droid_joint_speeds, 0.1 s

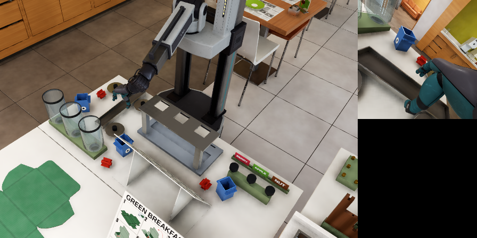R joints -14 77 102 -40 -87 107, 622 19 828, 1 -7 -100, 7 -100 7, 75, tips 15 2 122, 24 92 122, 6 93 123, -9 31 78, -18 32 70. Torso joints 654. Base. Camera 1446 1004 2067, -55 -40 -73, -64 77 6

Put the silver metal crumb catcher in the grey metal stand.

[0.00, -0.11, 0.015, 0.00, 0.08, 0.07, 0.30, 0.000, 0.010, 0.000, 0.000, -0.013, 0.001, 0.000, -0.010, 0.000, 0.000, 0.000, 0.000, 0.000, 0.000, 0.000, 0.000, 0.000, 0.000, 0.00]
